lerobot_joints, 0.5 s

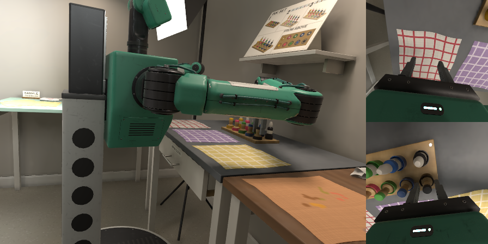R joints 88 22 -80 89 88 -99 72, 615 -57 852, -1 0 -100, -10 -100 0, 40. L joints 100 69 -84 113 100 -103 39, 500 375 920, 0 0 -100, -10 -99 0, 59. Torso joints 453. Base. Camera -150 -858 1040, 42 89 -17, 91 -42 8
{"right_j1.pos": 88.0, "right_j2.pos": 22.4, "right_j3.pos": -79.9, "right_j4.pos": 89.0, "right_j5.pos": 88.0, "right_j6.pos": -99.4, "right_j7.pos": 71.8, "right_grip.pos": 37, "left_j1.pos": 100.2, "left_j2.pos": 69.0, "left_j3.pos": -83.8, "left_j4.pos": 112.9, "left_j5.pos": 99.7, "left_j6.pos": -102.8, "left_j7.pos": 39.2, "left_grip.pos": 54, "t1.pos": 453.1, "forward.pos": 0.0, "left.pos": 0.0, "turn_left.pos": 0.0}

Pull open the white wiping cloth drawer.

{"right_j1.pos": 91.6, "right_j2.pos": 23.4, "right_j3.pos": -78.5, "right_j4.pos": 90.3, "right_j5.pos": 91.6, "right_j6.pos": -102.2, "right_j7.pos": 72.8, "right_grip.pos": 39, "left_j1.pos": 100.2, "left_j2.pos": 69.0, "left_j3.pos": -83.8, "left_j4.pos": 113.0, "left_j5.pos": 99.7, "left_j6.pos": -102.8, "left_j7.pos": 39.2, "left_grip.pos": 54, "t1.pos": 453.1, "forward.pos": 0.0, "left.pos": 0.0, "turn_left.pos": 0.0}
